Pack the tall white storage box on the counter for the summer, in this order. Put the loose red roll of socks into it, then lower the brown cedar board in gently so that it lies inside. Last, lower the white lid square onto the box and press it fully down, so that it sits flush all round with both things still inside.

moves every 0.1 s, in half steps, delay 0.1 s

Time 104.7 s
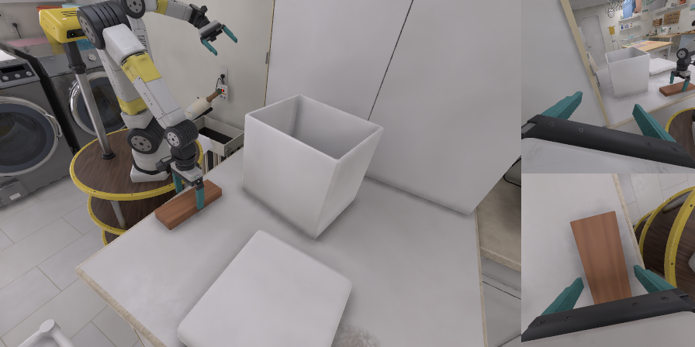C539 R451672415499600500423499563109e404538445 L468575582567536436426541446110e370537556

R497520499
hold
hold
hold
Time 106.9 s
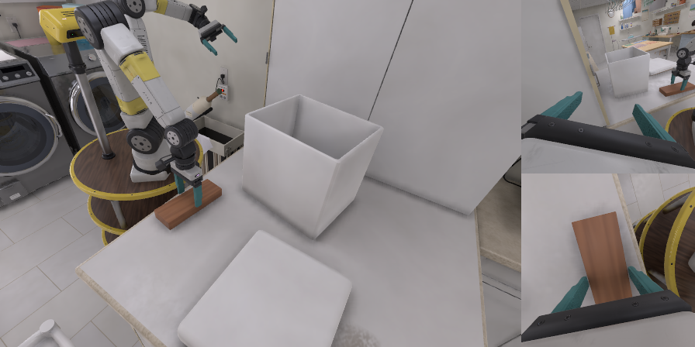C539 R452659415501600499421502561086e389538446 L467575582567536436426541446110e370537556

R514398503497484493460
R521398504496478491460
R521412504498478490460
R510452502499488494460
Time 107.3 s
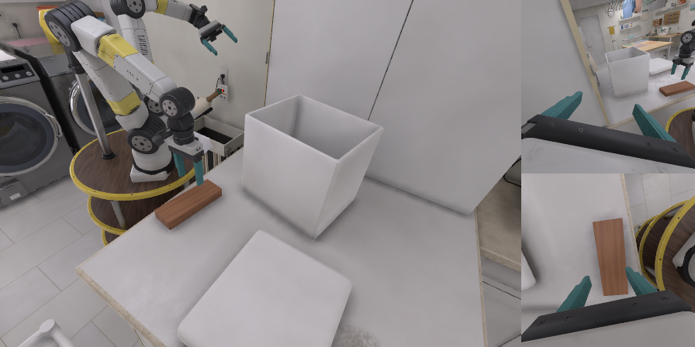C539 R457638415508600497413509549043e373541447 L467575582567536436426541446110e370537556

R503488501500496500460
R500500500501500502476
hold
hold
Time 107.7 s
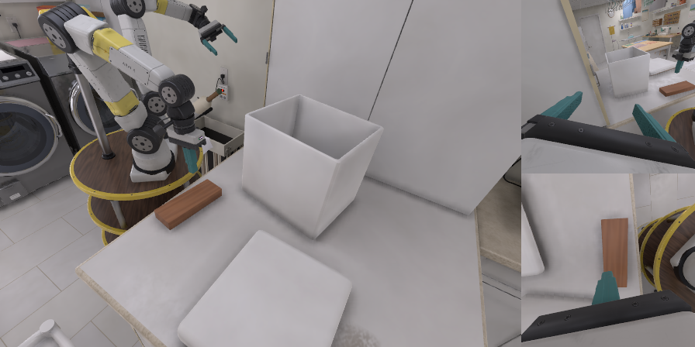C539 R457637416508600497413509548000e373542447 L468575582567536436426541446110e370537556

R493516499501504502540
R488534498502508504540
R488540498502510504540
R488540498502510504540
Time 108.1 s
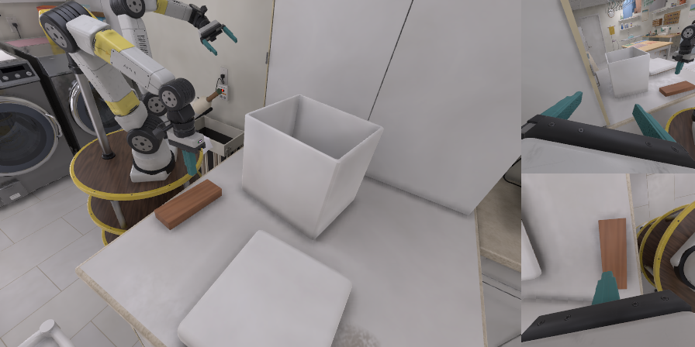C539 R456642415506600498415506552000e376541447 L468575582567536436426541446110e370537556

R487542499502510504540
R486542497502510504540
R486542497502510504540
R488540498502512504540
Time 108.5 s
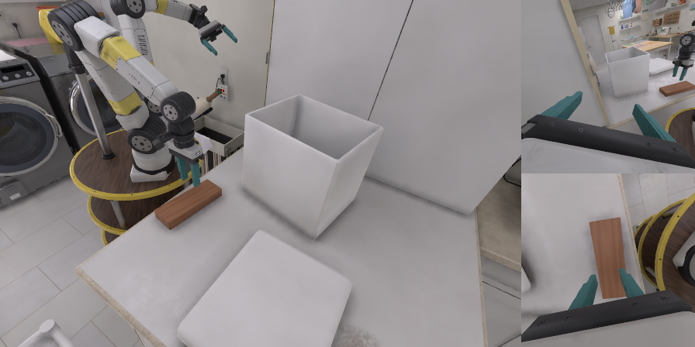C539 R453652415503600499419503559077e382539447 L467575582567536436426541446110e370537556

R488538498502510504533
R488534498502508504500
R491520499
hold
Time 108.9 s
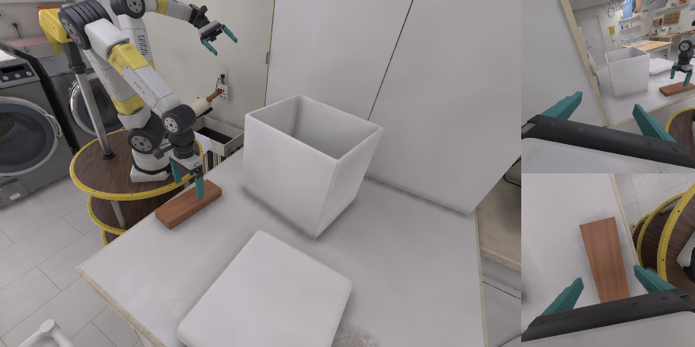C539 R451659415500600500423500564110e388538446 L468575582567536436426541446110e370537556

hold
hold
R499526498
R499554498
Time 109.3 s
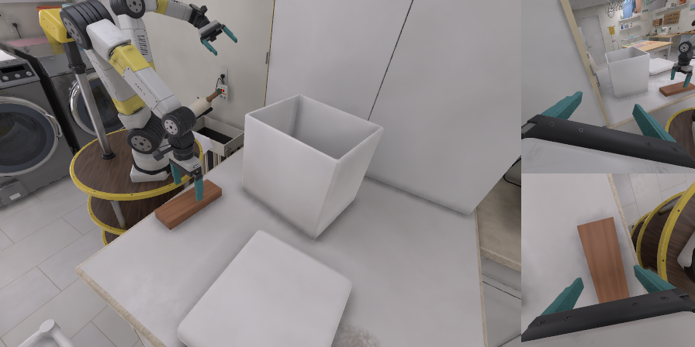C539 R451660415500600500423500564110e390538446 L467575582567536436426541446110e370537556

R499562498
R497558499
R496548500
R498534501
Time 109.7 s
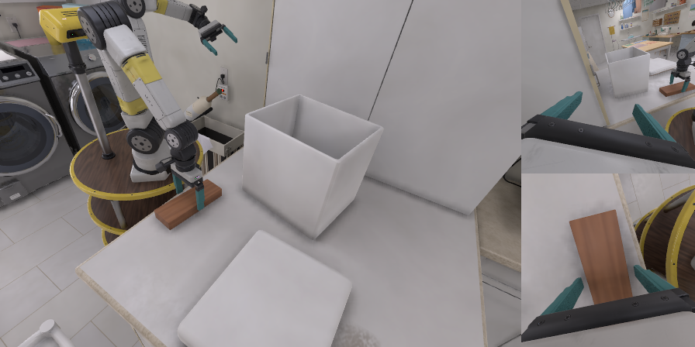C539 R451673415500600500423500563110e405538444 L468575582567536436426541446110e370537556

R498516501
R497504499
R497500499
hold
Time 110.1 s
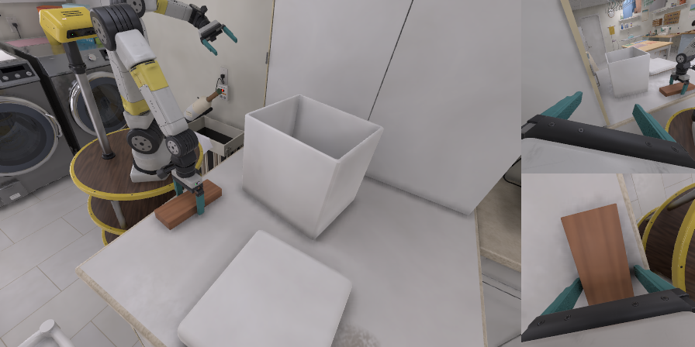C539 R451677415500600500423500563110e408538444 L467575582567536436426541446110e370537556

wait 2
R497498499500500500460
R497498499500500500460
R500500500500500500460
R500500500
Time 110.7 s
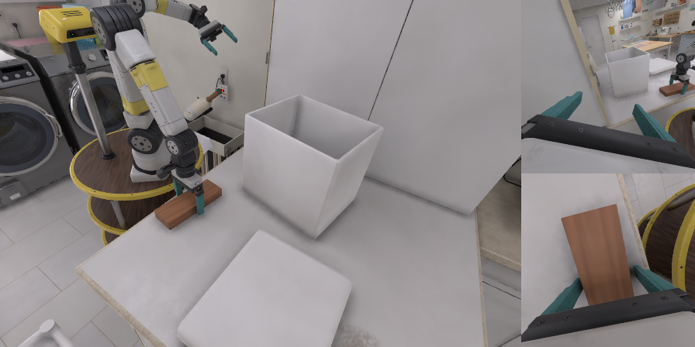C539 R451677415500600500423500564085e408538444 L467575582567536436426541446110e370537556

R498500501500500500460
R497500499500500500490
R497500499500500500490
R497500499500500500490
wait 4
R498474501
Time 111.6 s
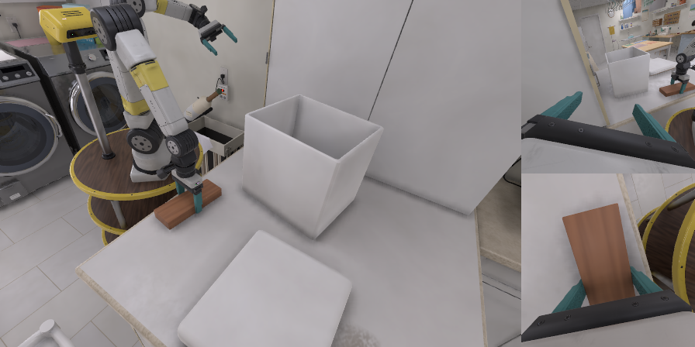C539 R451677415500600500423500564085e408538444 L467575582567536436426541446110e370537556

R500444500
R503418501499496498500
R507400501498492496500
R512392502499486494500
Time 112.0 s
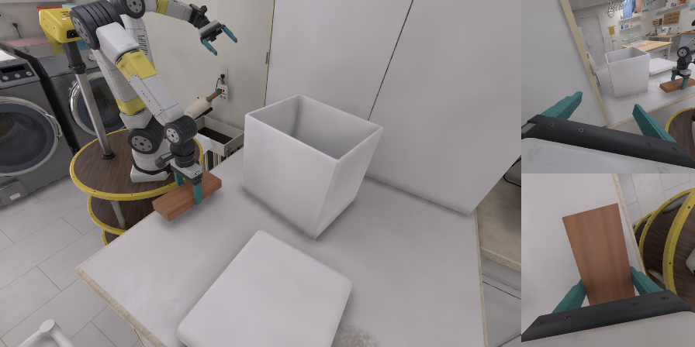C539 R452660415501600499421502561085e389538446 L467575582567536436426541446110e370537556

R517394504499482492500
R521396504496480491500
R523396503495476489500
R526396504497474488500
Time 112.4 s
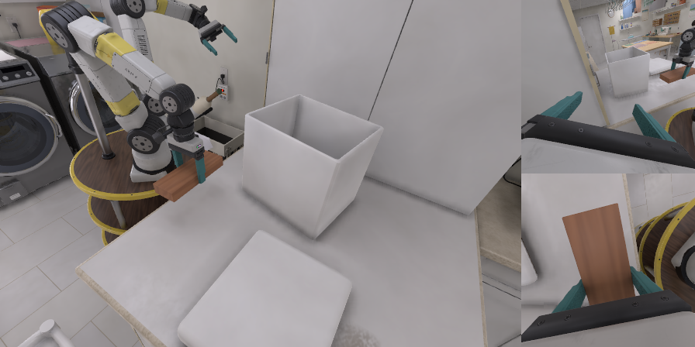C539 R457637416508600497413509548085e372542446 L468575582567536436426541446110e370537556

R526396504497476488500
R526398504495476489500
R526396504495474487500
R524396505495474487500
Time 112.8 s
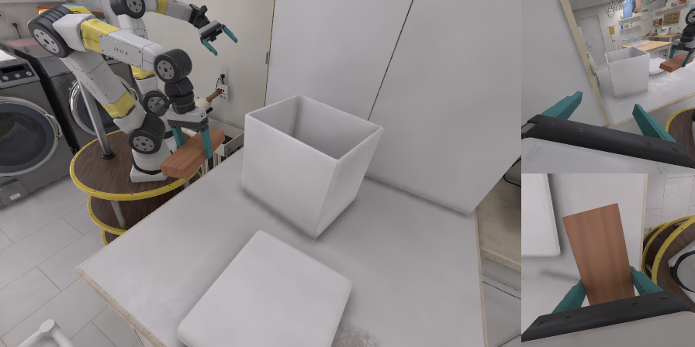C539 R463612417519598496406520527085e366545444 L468575582567536436426541446110e370537556

R524396505493476488500
R526398504492476491500
R526398504492476491500
R524398505491476489500
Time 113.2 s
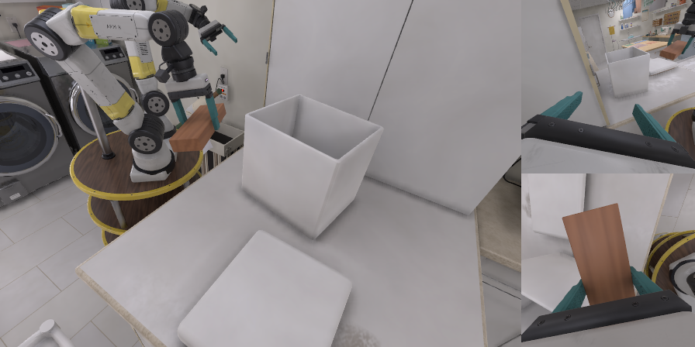C539 R469589418527596494404528508085e367545441 L468575582567536436426541446110e370537556

R524398505490476487500e518494497
R535402507491476489500
R552412510489474489500
R574438516487472490500
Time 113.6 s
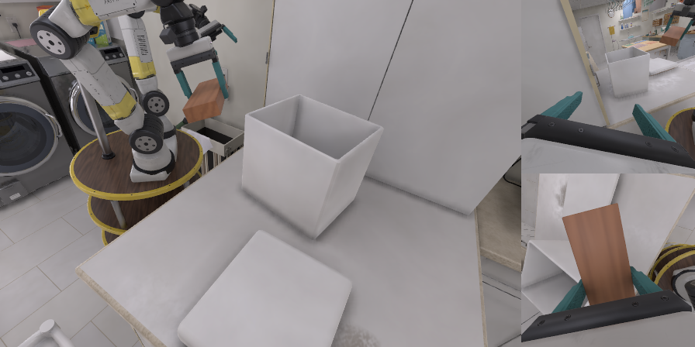C539 R477571420535593493407535489085e374543440 L467575582568536436427541446110e370537556

R589462521488472492500
R596484522489474494500
R598496521489478494500
R599500523488478492500
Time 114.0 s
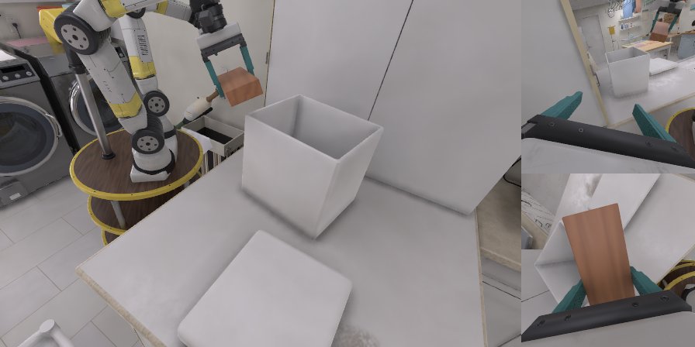C539 R499567425541591493413536468085e391539442 L468575582568536436427541446110e370537556

R599502523489478494500
R599502523489478494500
R600502520489478494500
R598500521487478495500
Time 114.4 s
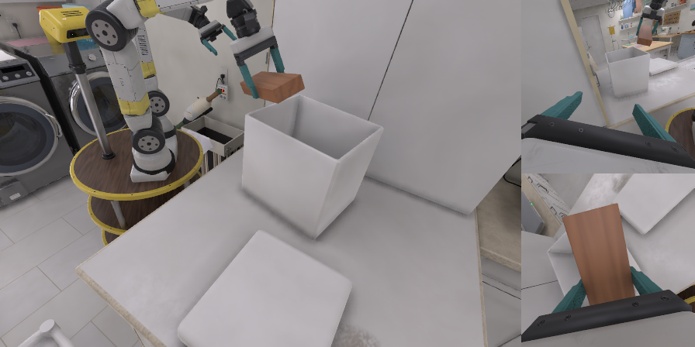C539 R521568430545589492421535450085e409537447 L468575582568536436427541446110e370537556

R599500523487480495500
R601502522487480495500
R598502521487478495500
R590500518489480494500
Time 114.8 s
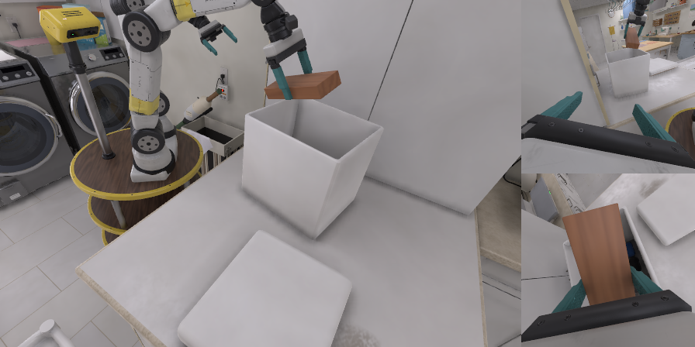C539 R544568435548587491432531434085e429540455 L468575582568536436427541446110e369537556

R579498516491484493500
R561498511491488495500
R543498508494490496500
R522498506497494497500
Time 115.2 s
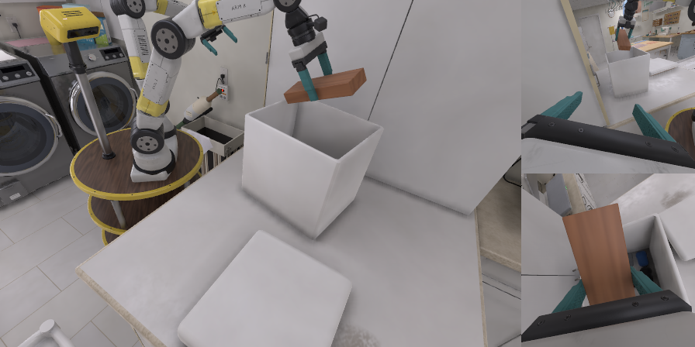C539 R559569439552585491440529425085e443545458 L468575582568536436427541446110e369538556

hold
hold
hold
hold
R496524500502500506500
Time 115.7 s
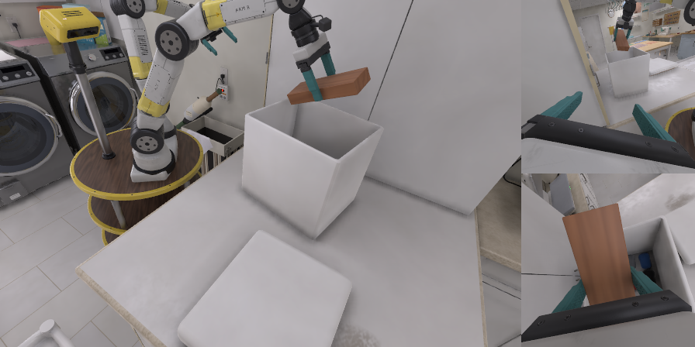C539 R560569439552585491441528424085e444545458 L467575582567536436426541446110e369538556

R494554501503500512500
R493576499502500514500
R494586501503500516500
R492592501504500520500
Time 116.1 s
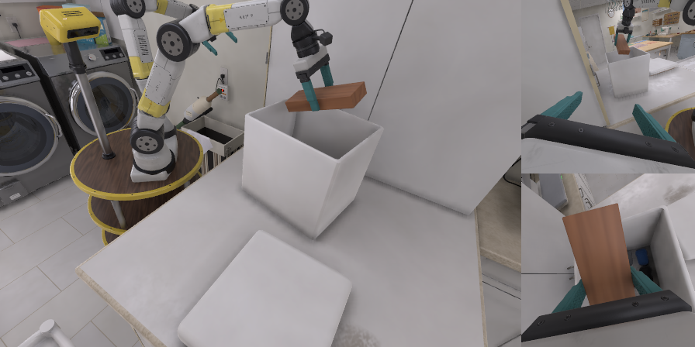C539 R559585439543590493438523425085e446546458 L467575582567536436426541446110e369537556

R492596501504500520500
R491596499504500520500
R492594501502500521500
R491594499502500519500e541524509
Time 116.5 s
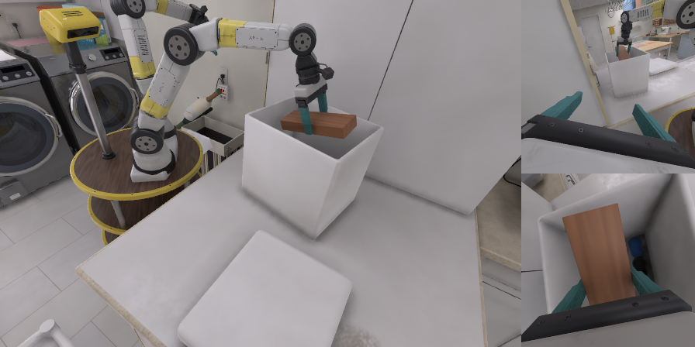C539 R558604439530595495435516425085e452550458 L468575582567536436426541446110e369538556

R492596501503500518500
R492594501503500518500
R491594499504500520500
R492590501503500518500
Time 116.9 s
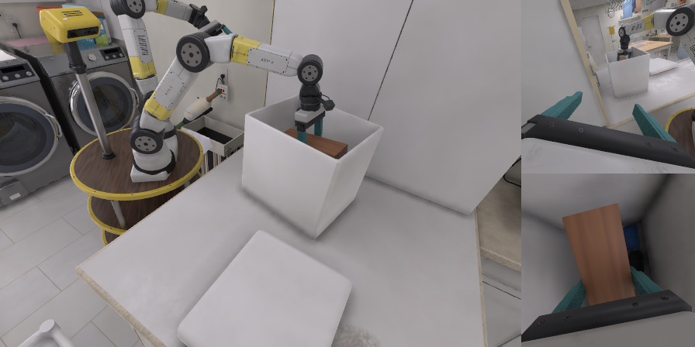C539 R557627439516599497434508426085e461556458 L467575582567536436426541446110e369538556

R494586501503500516500
R494578501502500514500
R494570501503500512500
R496560500501500508500e530528505
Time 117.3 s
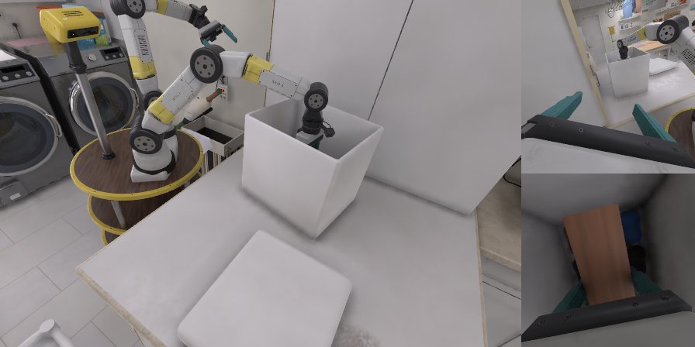C539 R556646439503600499433501426085e470563458 L468575582567536436426541446110e369538556

R495552498e523522508
R496544502
R497534499500500500500
R497526499
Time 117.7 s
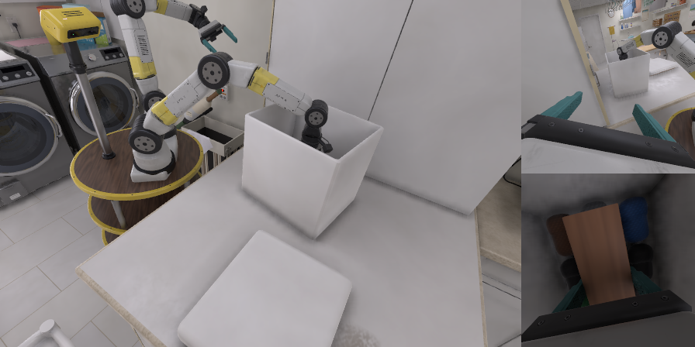C539 R556659439500600500433500426085e473566459 L467575582567536436426541446110e369538555

R497518499
R498506501
hold
hold
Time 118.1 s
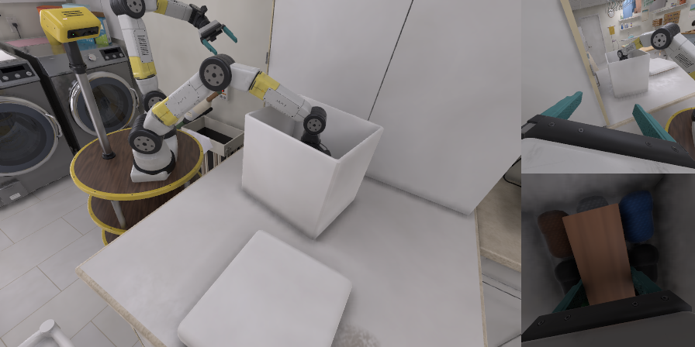C539 R556662439500600500433500426085e474567459 L467575582567536436426541446110e369538555

R498500501
R498504501
R498510501
R498496501
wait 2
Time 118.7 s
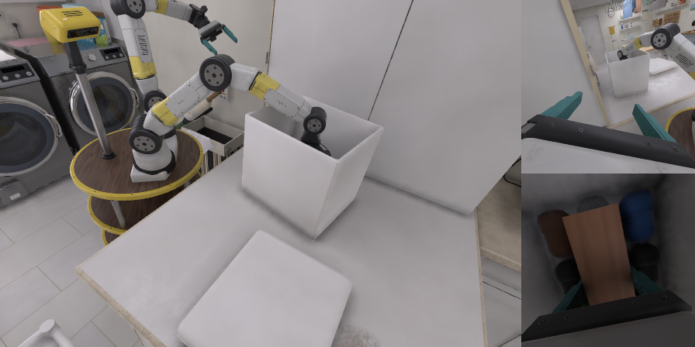C539 R556662439500600500433500426085e474567459 L468575582567536436426541446110e369538556

hold
hold
hold
R497498499500500500520
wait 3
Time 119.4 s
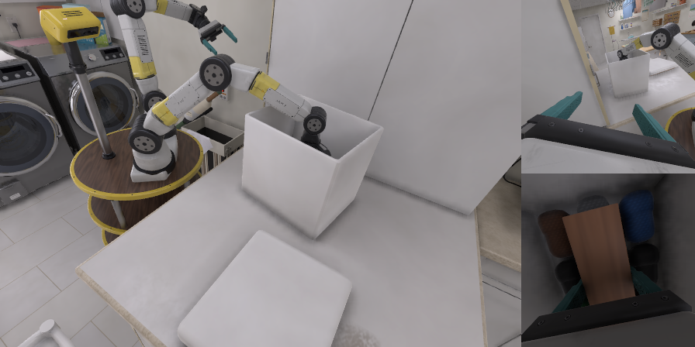C539 R556662440500600500433500426088e474567458 L467575582567536436426541446110e369538556

hold
hold
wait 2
R497464499
R497428499499500498500
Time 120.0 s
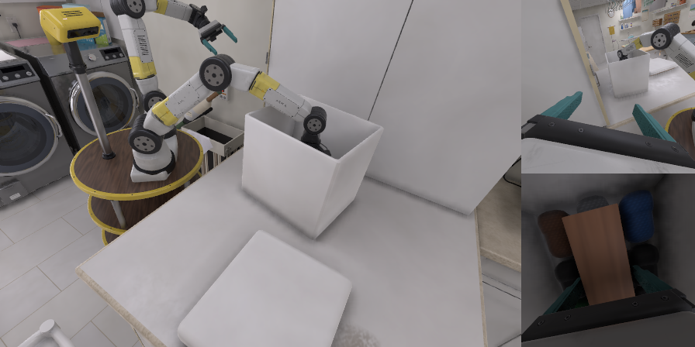C539 R556659439500600500433500426105e473566458 L468575582567536436426541446110e369538556

R500404500499500494500
R500398500499500487500
R502394499497500484500
R504392498496500480500
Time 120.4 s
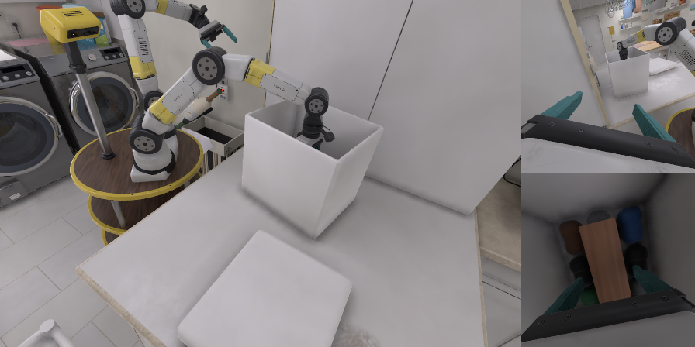C539 R556640439507600499433504426105e465558458 L467575582567536436426541446110e369538556

R504392498496500476500
R503392497496500476500e449464507
R506392498495500474500
R506392499495500474500
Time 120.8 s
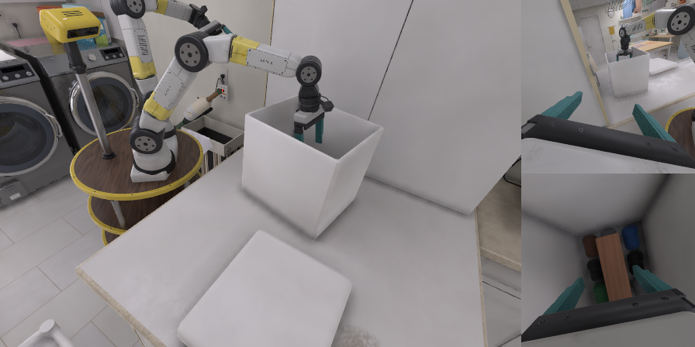C539 R558616439525597496435513425105e453550458 L467575582567536436426541446110e369537556

R503392497495500474500
R505392496495500472500
R503400492495502467500
R503410486494504466500
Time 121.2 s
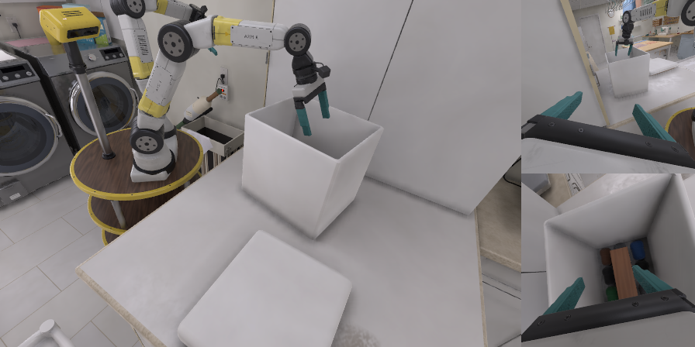C539 R559592438545589492439524425105e441544457 L468575582567536436426541446110e369537556

R501432476494506466500
R501454467497508467500
R498470460497510467500
R495478452497512467500
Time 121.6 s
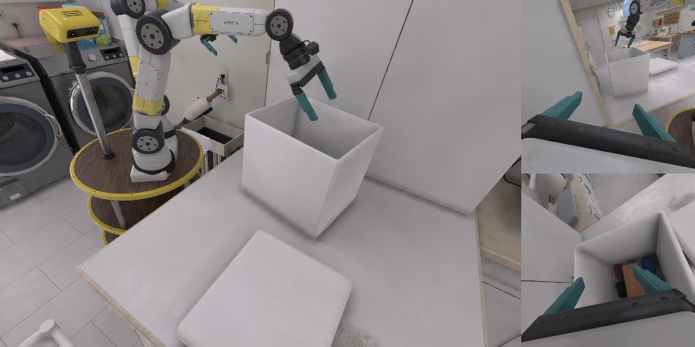C539 R560579432565575486442537427105e427539454 L467575582567536436426541446110e370537556

R490482435498516470500
R485486413502522473500
R481492399506526482500
R477496395507526491500
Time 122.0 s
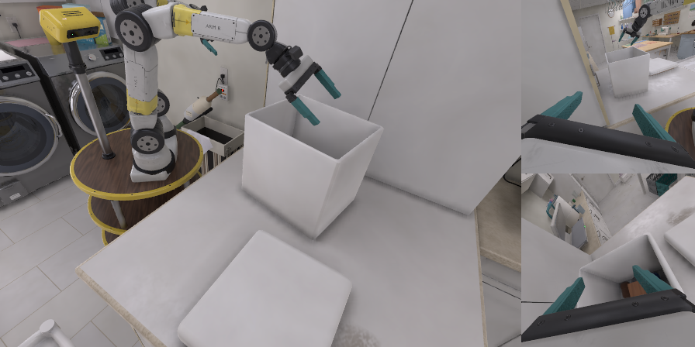C539 R558576416577559476442549435105e419538450 L467575582567536436426541446110e370537556

R478498392508526494500
R478498392508526494500
R477498390508526494500
R475500391508526494500
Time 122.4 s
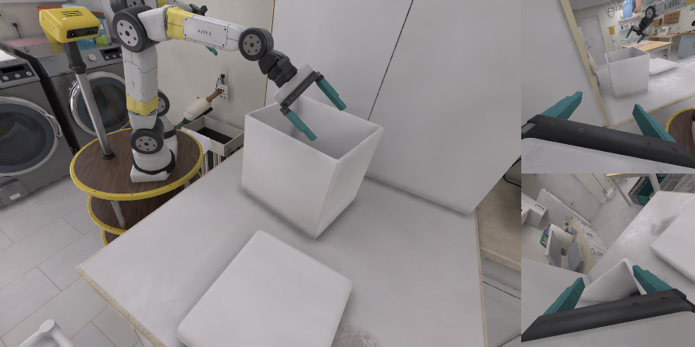C539 R554576393574558465433556451105e422539448 L468575582567536436426541446110e370537556

R477508395509526492500
R477520401511528491500
R479546415517528493500
R484572433519526494500
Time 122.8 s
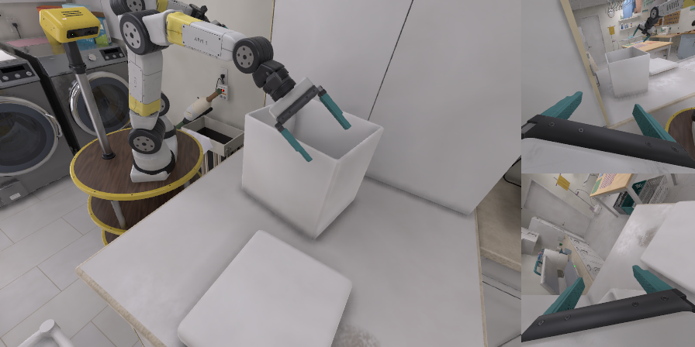C539 R549579370569557456428563471105e428541446 L467575582567536436426541446110e370537556

R487592454519524494500e541512500
R489600470522522495500
R491602480522522495500
R491604478522522495500
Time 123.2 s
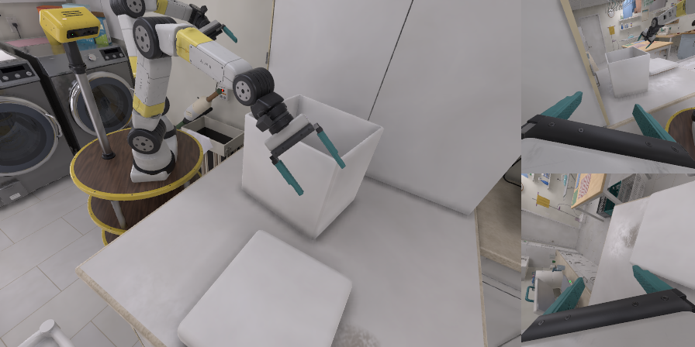C539 R547603360562563453428570498105e436544445 L468575582567536436426541446110e370537556

R492604482520522496500
R491602480520522496500
R492594482520520496500
R491582484516518497500
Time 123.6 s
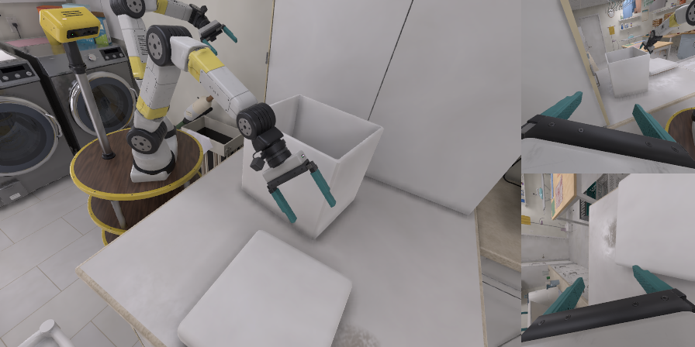C539 R546623356557568454432571518105e445549442 L468575582567536436426541446110e370537556

R493564488512516497500
R494548492510510498500
R496524495506506498500
R497506499
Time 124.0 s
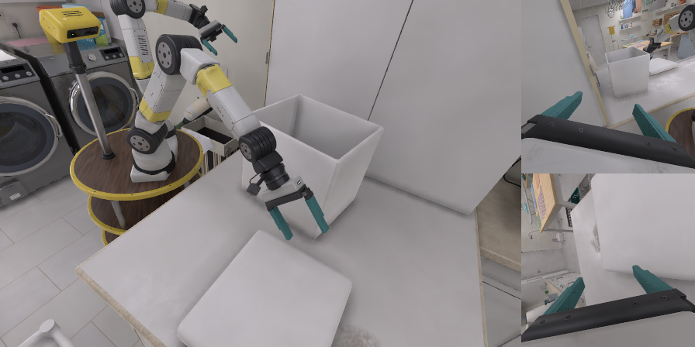C539 R545637353554571454435569531105e450552439 L468575582567536436426541446110e369537556

hold
hold
R496514500500498500460
R496530500500500500460
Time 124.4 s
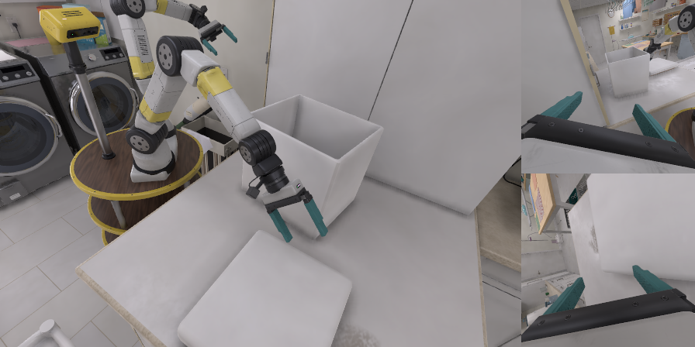C539 R545637353554571454436570532105e450552438 L468575582567536436426541446110e369537556

R496538500500500500460
R496540500
R493540499500500500460
R494540501500500500460
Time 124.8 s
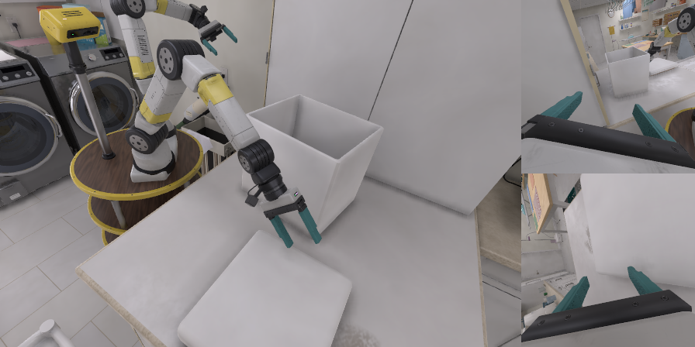C539 R544648353554571454436570532065e451554435 L468575582567536436426541446110e370537556

R496538502500500500460
R496538500500500500460
R496536500498500501460
R496530500498500501466
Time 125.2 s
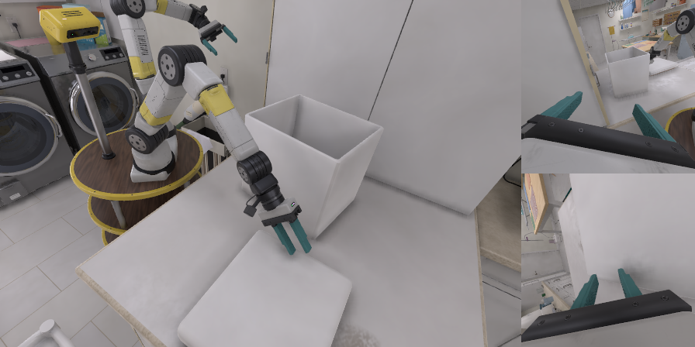C539 R544655353554571454435569532023e453557431 L468575582567536436426541446110e370537556

R496516500
R496504500
hold
hold
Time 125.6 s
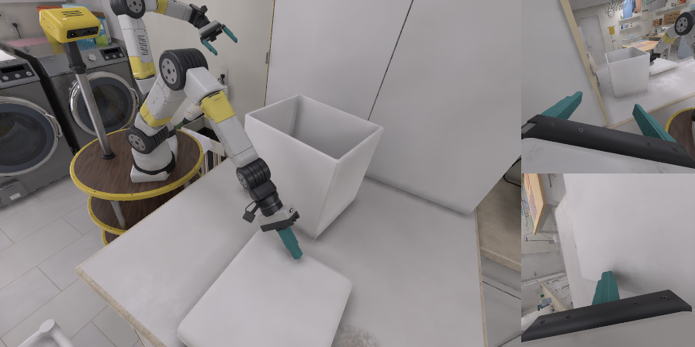C539 R543659353553571454435569531000e453558430 L468575582567536436426541446110e369537556

hold
R498504501
R498510501
R498512501
R498514501
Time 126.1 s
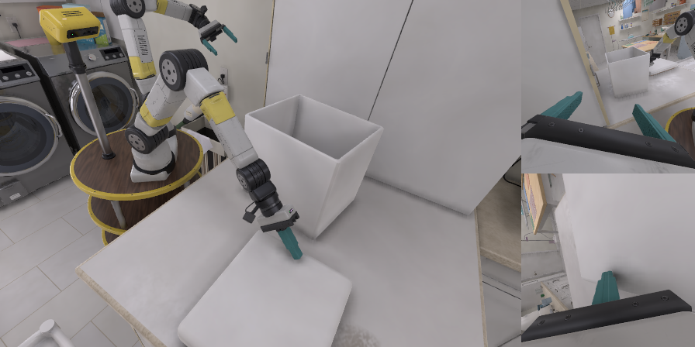C539 R544659353554570453436570531000e454558430 L467575582567536436426541446110e369537556

R498516501
R494518502
R474518511503498507500
R450518521505496513500
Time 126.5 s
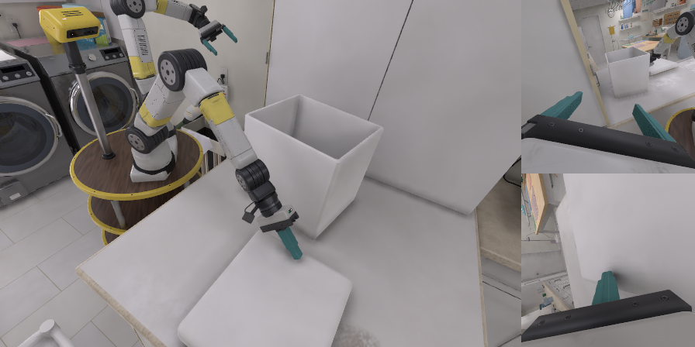C539 R542659354554570454435570531000e452557430 L468575582567536436426541446110e370537556

R432518529507496517500
R424518530506496519500
R422516531506496519500
R422516531508496518500
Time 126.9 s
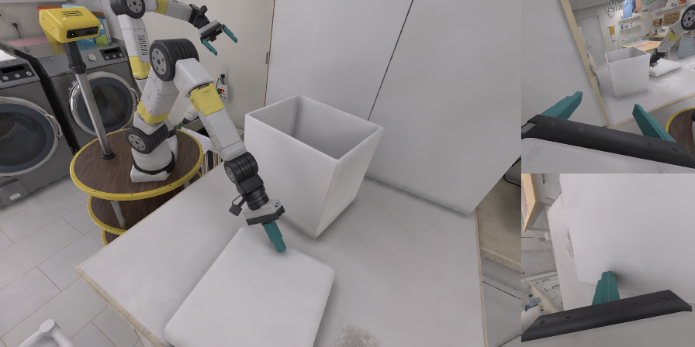C539 R528660360548577458427562530000e445551434 L467575582567536436426541446110e370537556

R422512531508494518500
R423510533508494518500
R425508532508496518500
R425506532507494517500
